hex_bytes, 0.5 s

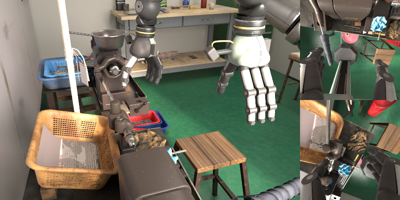R -37 326 843, -12 99 -1, 73 10 68, 97, tips 0 -65 145, 23 53 147, 0 50 147, -23 52 147. L 193 261 544, 0 100 0, -31 0 95, 126, tips 0 76 145, 23 -74 147, 0 -74 147, -23 -74 147. Camera 1342, -1 43 90, 100 2 0

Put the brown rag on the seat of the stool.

8379C299B78579FC9C88F8008BE80480072180080074C8008007218008007FF800800800800000800800800800800800800800800800800800
